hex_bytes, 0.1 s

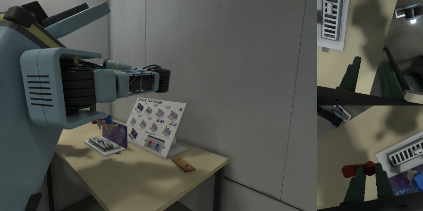R -301 162 765, 1 100 0, -49 1 87, 18. L -475 164 880, 0 100 0, -73 1 -69, 32. Base. Camera 376, 0 14 99, 100 -1 0

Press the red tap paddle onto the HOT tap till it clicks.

8559317887FB803A15FED793896819800800800B5E800800800
